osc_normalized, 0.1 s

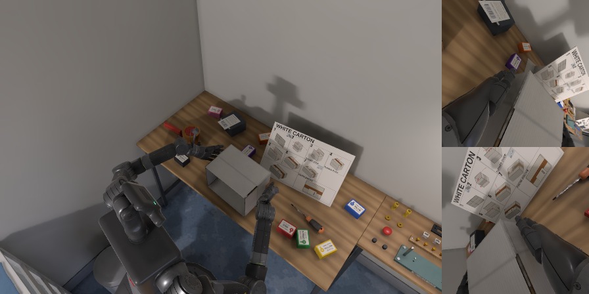R 567 38 966, 8 97 -21, 75 -20 -63, 29, tips 55 104 75, 27 143 97, 5 153 102, -18 144 99, -40 123 85. L 536 255 965, 34 -92 -20, -67 -39 63, 29, tips 56 -104 74, 27 -143 97, 4 -152 103, -17 -145 98, -40 -123 85. Base. Camera -23 -523 2273, 36 51 -78, 79 -61 -3

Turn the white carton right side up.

[-0.046, -0.003, -0.032, 0.030, -0.176, -0.003, 0.39, 0.000, 0.000, 0.000, 0.000, 0.000, 0.000, 0.000, 0.000, 0.000, 0.000, 0.000, 0.000, 0.000, 0.000, 0.000, -0.045, -0.011, -0.036, 0.016, -0.180, 0.003, 0.38, 0.000, 0.000, 0.000, 0.000, 0.000, 0.000, 0.000, 0.000, 0.000, 0.000, 0.000, 0.000, 0.000, 0.000, 0.000, 0.000, 0.000, 0.000]
